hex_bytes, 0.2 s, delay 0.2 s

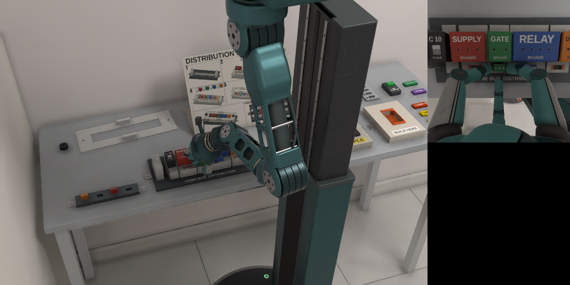R -56 1104 1226, -12 91 40, 96 21 -19, 29, tips 0 -24 153, 21 12 152, -17 10 151. Base. Camera 1159, -1 64 77, 100 2 0

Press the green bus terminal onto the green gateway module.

8317E07B57AC762803CAF800800800800800800800800800800800800
